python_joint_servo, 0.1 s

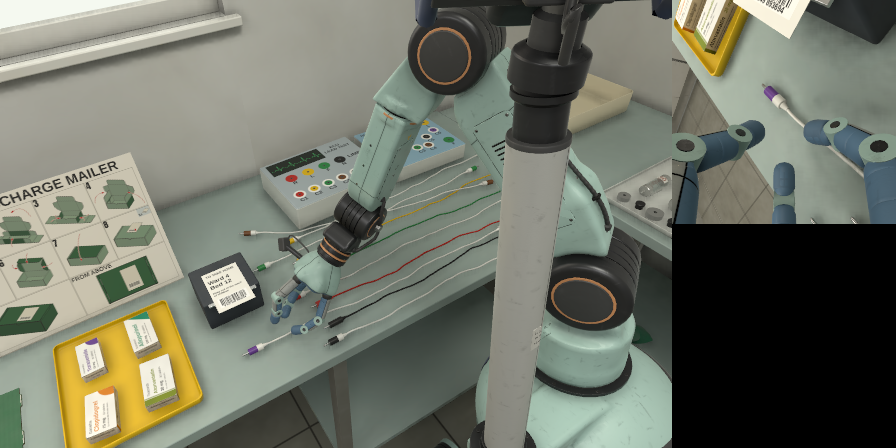R joints -28 26 129 98 36 24, 306 352 57, 0 70 -71, 0 -71 -70, 35, tips 0 -25 147, 22 13 147, -22 13 147. Torso joints 269. Base. Camera -252 528 785, 67 -36 -65, -52 -85 -6
arm.servo_j([-0.483, 0.460, 2.252, 1.712, 0.621, 0.424])
arm.gripper.move(0.035)
arm.move_thumb(0.000, -0.025, 0.147)
arm.move_index(0.022, 0.013, 0.147)
arm.move_middle(-0.022, 0.013, 0.147)
torso.move(0.269)
base.move(0.000, 0.000, 0.000)

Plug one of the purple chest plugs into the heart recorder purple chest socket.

arm.servo_j([-0.495, 0.473, 2.241, 1.729, 0.618, 0.417])
arm.gripper.move(0.029)
arm.move_thumb(0.000, -0.020, 0.147)
arm.move_index(0.017, 0.010, 0.147)
arm.move_middle(-0.017, 0.010, 0.147)
